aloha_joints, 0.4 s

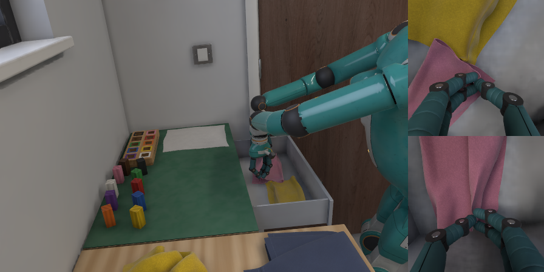R joints 61 28 -57 57 61 -78 15, 541 -167 714, 0 0 -100, 93 37 0, 0, tips 0 -8 145, 12 4 146, -12 3 145. L joints 72 16 -77 58 -109 72 109, 496 12 715, 1 0 -100, 63 78 0, 0, tips 0 5 146, 12 -5 146, -12 -4 147. Torso joints 482. Base. Camera 186 1116 1415, 40 -82 -41, -91 -40 -10
[1.265, 0.285, -1.351, 1.009, -1.909, 1.258, 1.894, 0.00, 0.000, 0.005, 0.146, 0.012, -0.005, 0.146, -0.012, -0.004, 0.147, 1.073, 0.497, -0.994, 0.999, 1.066, -1.366, 0.256, 0.00, 0.000, -0.008, 0.145, 0.012, 0.004, 0.146, -0.012, 0.003, 0.145, 0.482, 0.000, 0.000, 0.000]

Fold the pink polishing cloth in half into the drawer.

[1.258, 0.271, -1.355, 0.976, -1.912, 1.243, 1.875, 0.00, 0.000, -0.013, 0.136, 0.012, 0.008, 0.140, -0.012, 0.010, 0.140, 1.070, 0.481, -0.997, 0.968, 1.059, -1.347, 0.243, 0.00, 0.000, 0.008, 0.136, 0.012, -0.008, 0.141, -0.012, -0.007, 0.140, 0.483, 0.000, 0.000, 0.000]
